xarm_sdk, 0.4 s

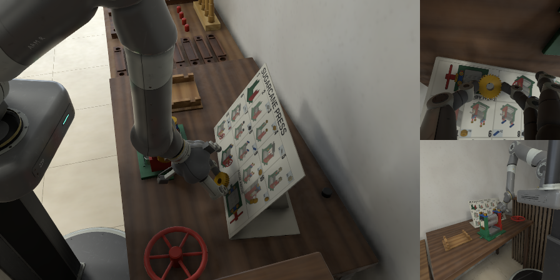R 508 139 81, 52 20 -83, -35 94 1, 43, tips 0 -34 175, 30 102 173, 0 32 178, -30 101 173. Base. Camera 532 -427 845, -6 68 -73, 100 9 0
arm.set_servo_cartesian([507.5, 138.5, 81.2, 179.4, 33.6, -159.6])
arm.set_gripper_position(238)
arm.move_thumb(0.0, -33.7, 175.4)
arm.move_index(30.3, 101.8, 173.4)
arm.move_middle(0.0, 32.2, 177.8)
arm.move_ring(-30.3, 101.4, 173.2)
base.move(0.0, 0.0, 0.0)

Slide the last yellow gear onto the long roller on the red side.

arm.set_servo_cartesian([525.7, 124.6, 139.4, 179.4, 41.3, -142.3])
arm.set_gripper_position(154)
arm.move_thumb(0.0, -12.4, 168.7)
arm.move_index(30.3, 97.3, 175.2)
arm.move_middle(0.0, -0.7, 165.9)
arm.move_ring(-30.3, 94.0, 176.4)
